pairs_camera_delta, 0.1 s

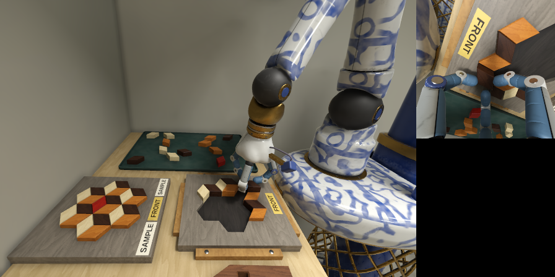R 101 116 492, -10 87 49, -99 -5 -11, 26, tips 0 -24 133, 19 12 133, -14 8 130. Base. Camera 338, 5 -91 -41

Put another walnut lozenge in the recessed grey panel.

position x=-1 y=+6 z=+2 grip=-15 thumb thumb_x=+0 thumb_y=+3 thumb_z=-2 index index_x=-4 index_y=-5 index_z=-3 middle middle_x=-1 middle_y=+0 middle_z=+0 | base forward=+0 left=+0 turn_left=+0.0
